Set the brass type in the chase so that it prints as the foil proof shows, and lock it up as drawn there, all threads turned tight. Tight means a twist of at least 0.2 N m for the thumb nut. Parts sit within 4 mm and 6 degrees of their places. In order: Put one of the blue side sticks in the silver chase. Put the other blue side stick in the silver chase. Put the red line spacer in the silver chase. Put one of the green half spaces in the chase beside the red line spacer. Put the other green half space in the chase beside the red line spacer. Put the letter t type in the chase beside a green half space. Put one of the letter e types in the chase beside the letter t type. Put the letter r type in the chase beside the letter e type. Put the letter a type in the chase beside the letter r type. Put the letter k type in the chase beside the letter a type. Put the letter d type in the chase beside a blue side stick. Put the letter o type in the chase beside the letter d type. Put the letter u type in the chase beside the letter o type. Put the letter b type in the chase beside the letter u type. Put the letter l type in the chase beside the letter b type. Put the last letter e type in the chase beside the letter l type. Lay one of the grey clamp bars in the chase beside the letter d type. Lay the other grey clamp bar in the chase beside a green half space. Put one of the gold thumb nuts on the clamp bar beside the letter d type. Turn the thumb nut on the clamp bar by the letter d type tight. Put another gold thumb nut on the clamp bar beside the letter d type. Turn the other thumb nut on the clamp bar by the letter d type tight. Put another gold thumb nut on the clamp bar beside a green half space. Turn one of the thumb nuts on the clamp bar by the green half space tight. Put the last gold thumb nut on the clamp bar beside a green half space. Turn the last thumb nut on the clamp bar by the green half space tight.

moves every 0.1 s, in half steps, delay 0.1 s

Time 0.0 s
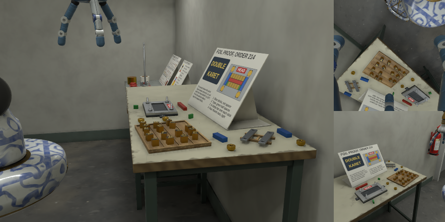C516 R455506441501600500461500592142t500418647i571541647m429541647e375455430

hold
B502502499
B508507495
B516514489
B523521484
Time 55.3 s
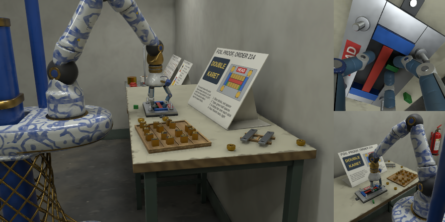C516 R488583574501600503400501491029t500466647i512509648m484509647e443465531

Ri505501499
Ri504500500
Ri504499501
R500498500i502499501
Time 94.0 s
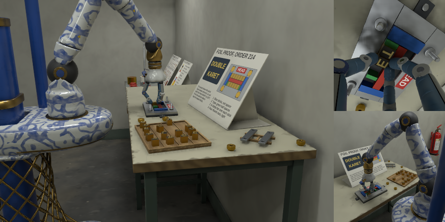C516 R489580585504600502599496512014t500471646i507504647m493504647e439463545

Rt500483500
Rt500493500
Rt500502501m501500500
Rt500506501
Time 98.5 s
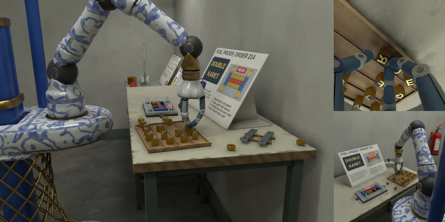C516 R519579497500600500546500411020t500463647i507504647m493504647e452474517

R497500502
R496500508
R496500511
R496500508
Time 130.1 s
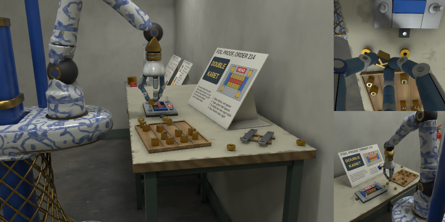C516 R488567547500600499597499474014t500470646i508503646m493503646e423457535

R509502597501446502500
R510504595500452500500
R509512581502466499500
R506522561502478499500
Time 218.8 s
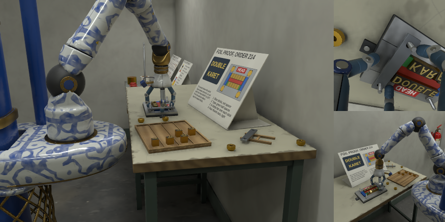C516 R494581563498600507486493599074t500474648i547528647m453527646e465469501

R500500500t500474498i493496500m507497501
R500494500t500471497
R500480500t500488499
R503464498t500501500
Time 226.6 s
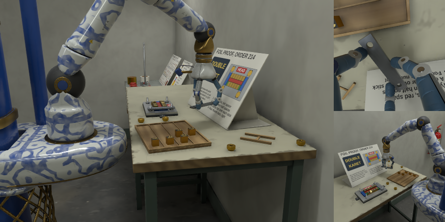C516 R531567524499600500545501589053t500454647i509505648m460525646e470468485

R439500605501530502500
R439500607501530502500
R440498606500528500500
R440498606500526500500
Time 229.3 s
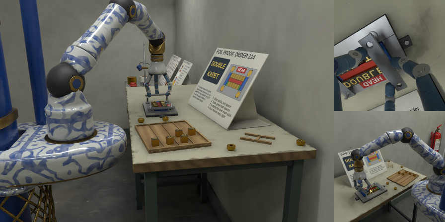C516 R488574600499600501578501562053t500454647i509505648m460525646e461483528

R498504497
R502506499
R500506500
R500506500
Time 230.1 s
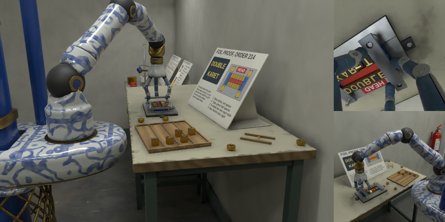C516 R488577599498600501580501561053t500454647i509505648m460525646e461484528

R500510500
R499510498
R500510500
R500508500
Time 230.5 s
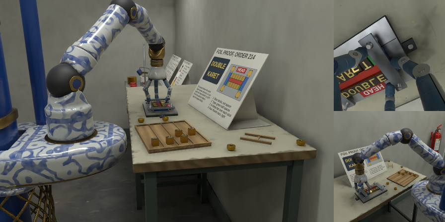C516 R488580599498600501580501561053t500454647i509505648m460525646e462485529

R500508500
R500506500
R500502500
hold
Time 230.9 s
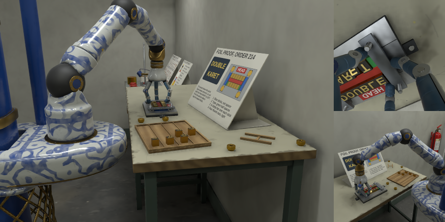C516 R488581599498600501580501561053t500454647i509505648m460525646e462486529

hold
Rt500488500i508504500m492504500
Rt500481499m488507500
Rt500476498m484509499
Rt500493499i507505499m494503500
Rt500506500i508505499m502498500
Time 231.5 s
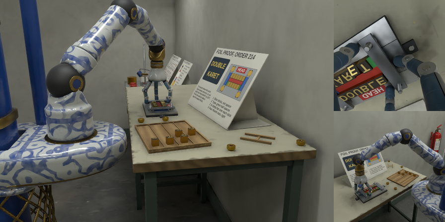C516 R488581599498600501580501561082t500433646i516509648m448532646e462486529

Rt500512501m506495501
Rt500509501
hold
hold
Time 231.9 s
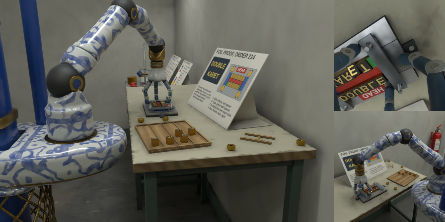C516 R488581599498600501580501561076t500444647i523513647m452528647e462486529

Rt500501500
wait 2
R500498497t500506500i502501500m505497500
R500492497t500511500m510495500
R500478497t500512500m510494500
R501466492t500512500m510494500
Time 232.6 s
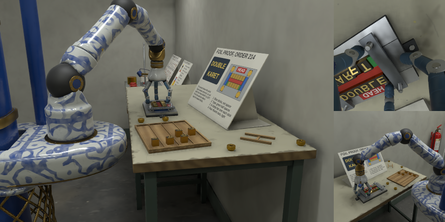C516 R488581599498600501580501561069t500450647i524514647m456525647e462485529

R504462472504500492500t500512500m510494500
R506470455507500487500t500512500m511494500
R503482455507500487500t500501500i499499500m502499500
R503496468504500489500t500507498i490494496m510494497
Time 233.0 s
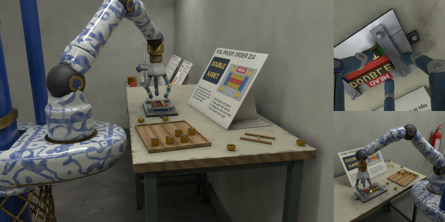C516 R489573593505600505579493560048t500467647i525515647m470517647e458475520

R502502483t500503500i501500500m502499500
Rt500506499i496497498m506496498
Rt500514495i487492493m517490493
Rt500502500i500501500m502499500
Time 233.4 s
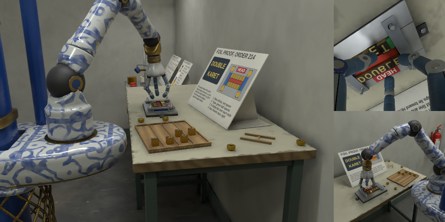C516 R489573590508599506579490560040t500471646i522512646m474515646e456474519

Rt500497501i507504502m497502502
R502504499t500492503
R502508499
R503512498i503502501
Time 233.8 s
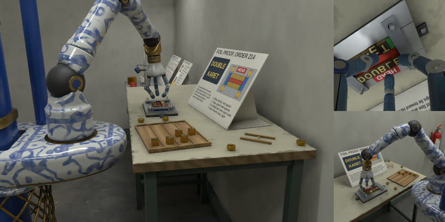C516 R489574590508599506579490560038t500472646i523513646m476514646e457474519

R502512499
R502510499
R502508499
R504506499
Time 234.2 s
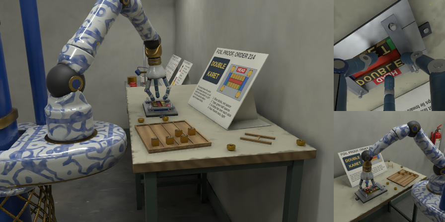C516 R490576589508599506579490560042t500471646i525515646m475515646e457475520

R506506501
R506504501
R506504501
R506504501
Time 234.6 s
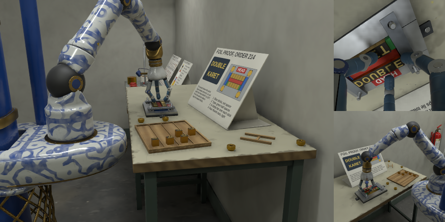C516 R491578589508599506579490560042t500471646i525515646m475515646e458475520

R506504501
hold
R502506499
Rt500500501
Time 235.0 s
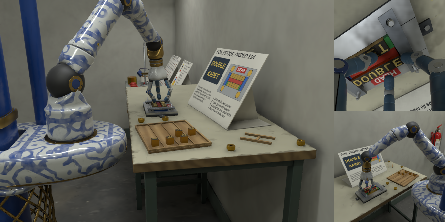C516 R492578589508600506579490560042t500471646i525515646m475515646e459476520

R500500500500500500500t500500501
hold
hold
hold
hold
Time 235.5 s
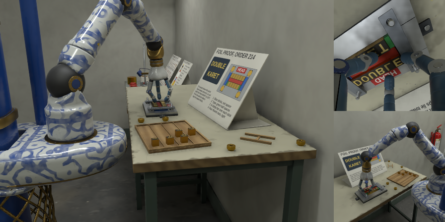C516 R492578589507600506579490560042t500471647i525515646m475515646e459476520

hold
R502498499502500499500
R500492497
R499478498
R495466494499498498500
R490460470499490498500
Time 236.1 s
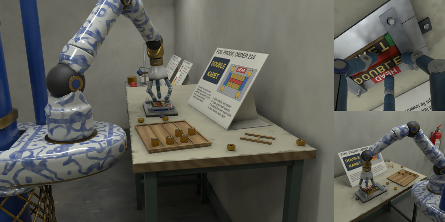C516 R492574589508599507579490560042t500471647i525515646m475515646e457474518

R482458443497480500500
R474470424496464501500
R471488416494450502500
R471498414491440502500
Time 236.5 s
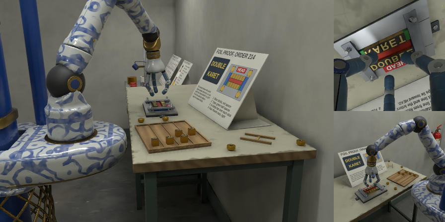C516 R488568579508599506569490571042t500471647i525515646m475515646e453467510

R473500415491434502500
R472502418491430502500
R472502418492428503500
R474500419492430503500
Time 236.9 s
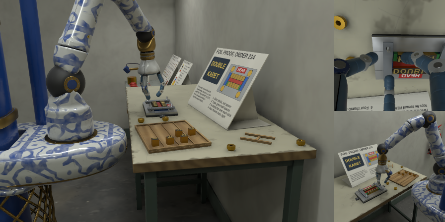C516 R482568561506600504529494596042t500471647i525515646m475515646e448461497

R474502417492432503500
R474514419492438503500
R474528427495446504500
R483542448495460504500
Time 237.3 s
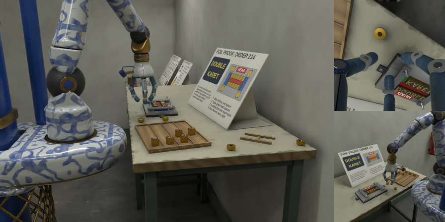C516 R476570542502600502476499597042t500471647i525515646m475515646e439456487

R491550472497474502500
R496546488498486501500
R499532496
R499514498
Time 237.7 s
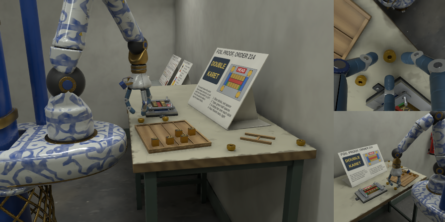C516 R474579536501600501459500591042t500471647i525515646m475515646e444457489

R500504500
hold
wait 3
R501500502
hold
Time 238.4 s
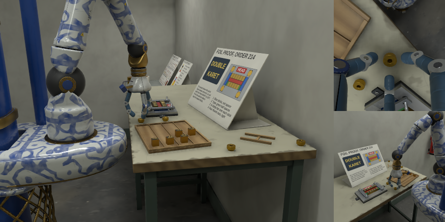C516 R474581536501600501460500591042t500471647i525515646m475515646e444458489

hold
hold
R500510500498500501500
R498522501497502502500
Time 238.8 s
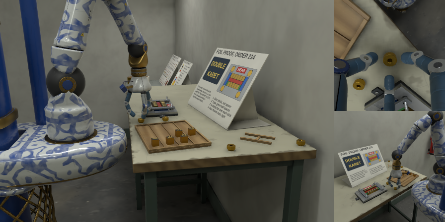C516 R474581537501600500459500591042t500471647i525515646m475515646e445458490

R500524503
R500520500
R500510500
R500504500
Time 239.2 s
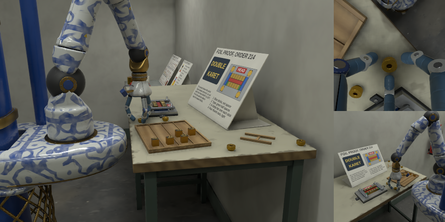C516 R474586537500600499460501592042t500471647i525515646m475515646e449460492

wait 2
Rt500503500i498499500m502499500
Rt500506500i496498500m504498500
hold
Rt500506500i496498500m504498500
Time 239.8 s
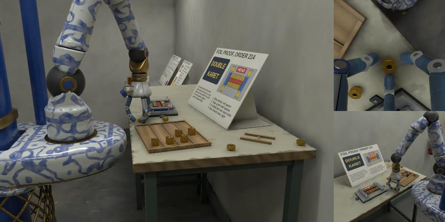C516 R474586537500600499460501592037t500475647i523514646m477513646e449460492

Rt500506500i496497500m504498500
Rt500506500i496497500m504498500
Rt500506500i496497500m504498500
Rt500506500i496498500m504498500
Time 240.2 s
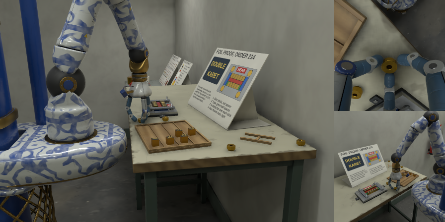C516 R474586537500600499460501592025t500482647i519511646m481511646e449460492

Rt500501499i496498500m504497500
Rt500503499i497499499m502498499
Rt500507496i492495496m507495496
Rt500511495i488493493m512493493
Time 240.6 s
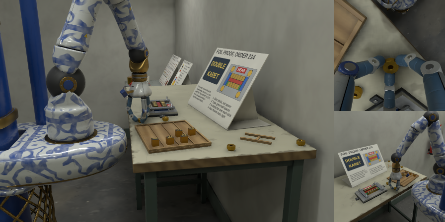C516 R474586537500600499460501592022t500483647i517510647m483510647e449460492

R500496500t500512495i487492493m513492493
R500480500t500509496i489493494m511494495
R500462500500496500500t500507497i491495496m508495496
R501442504501474502500
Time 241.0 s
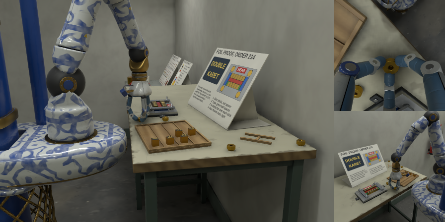C516 R474583537500600499460501592020t500485646i516509646m483510646e446458490

R502432509501448502500t500508496i490494495m509495496
R506440521500424500500t500509496i489493494m511494495
R510454530500406500500t500510495i488492493m512494494
R512472539500400503500i487492493m513493494
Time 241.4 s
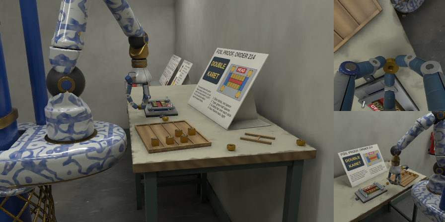C516 R474571539500600500432500573020t500485646i516510646m483510646e440456487

R513484543500398503500
R514494545500396500500
R514498545502396499500
R514500545503400500500
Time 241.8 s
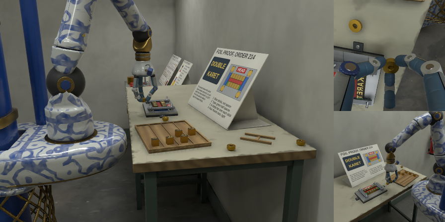C516 R477567549500600499400500498019t500485646i516509646m484510646e449459489

R514500547501404502500
R514500547500416500500
R513500543502432499500
R510500533503454500500
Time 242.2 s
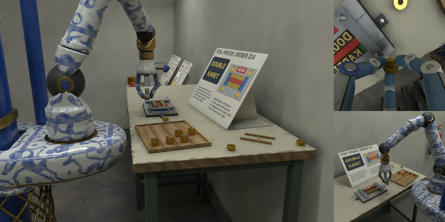C516 R480567559500600499422499437019t500485646i516509646m484510646e459464493

R508500524503474500500
R504500515502488499500t500508496i489493494m510494495
Rt500507497i491494495m508495496
hold
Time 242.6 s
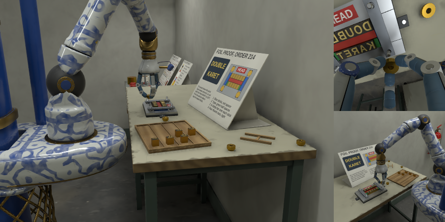C516 R482567563500600500435500424020t500485646i517509646m484510646e462466495

Rm508496496
hold
R501502502500500497500
R502504503500500493500
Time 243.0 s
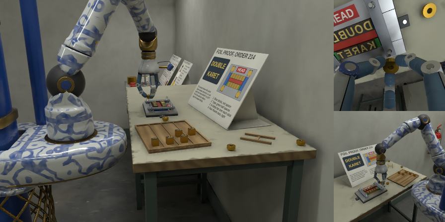C516 R482568563500600500434500424020t500485646i517509646m484510646e462465495

R501506502
R500508500
R500510500
R500512500
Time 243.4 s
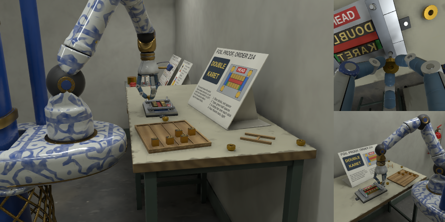C516 R482569564503600500435502424020t500485646i517509646m484510646e461466496

R500512500
R500510500
R500510500
R500510500
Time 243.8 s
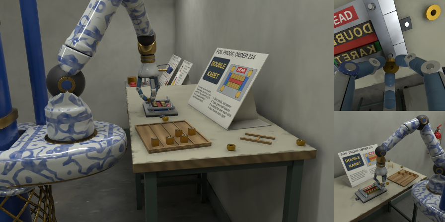C516 R482572564503600500434502424020t500485646i517509646m484510646e463467497

R500510500
R500510500
R500510497
R500510497
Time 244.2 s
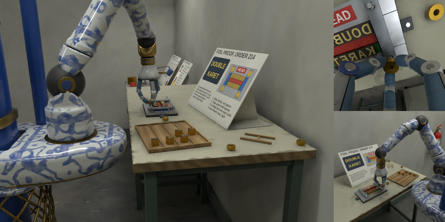C516 R482574564503600500435502424020t500485646i517509646m484510646e464467497

R500510500
R500512500i489494495m509495496
R500510500i490495495m508495496
R500506500
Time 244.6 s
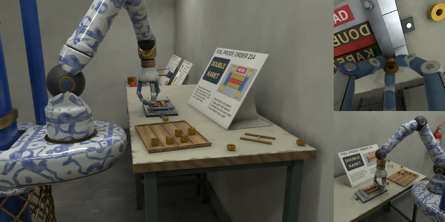C516 R482576564503600500434502425020t500485646i517509646m484510646e465468498

hold
hold
R500500497500514500500
R500500497501530502500
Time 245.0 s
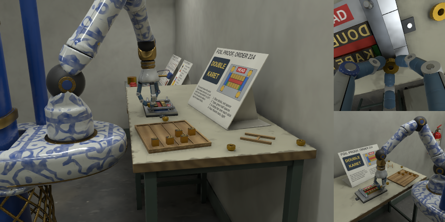C516 R482577564503600500434502425020t500485646i516510646m483510646e465468498

R500500497501550502500
R500500497501570502500t500509496i489493494m510494495
R498500497501592502500t500510496i488493494m512494495
R498500497501612504500t500510495i487492493m513493494
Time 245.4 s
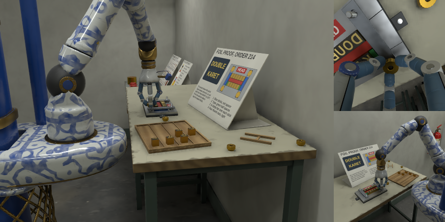C516 R482577563502600500409502459020t500485646i516509646m483510646e462467500

R499500498500618503500i487493493
R499500498500622500500t500511495m512494494
R497498500500622500500
R497498500500622500500
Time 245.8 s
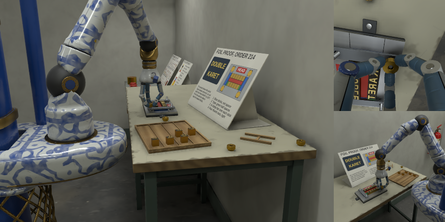C516 R482577563500600500405500533019t500484646i517509646m484510646e458466502

R498500501500622500500
R498500501500624500500
R498498501500620500500
R500498503500622500500
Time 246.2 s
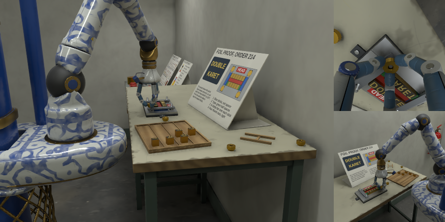C516 R482577563500600500478500598019t500484647i517508646m485510646e452465505

R500498503499620498500m510493495
R500498503499622498500
R500498503502620499500i485495494
R502498503502620499500
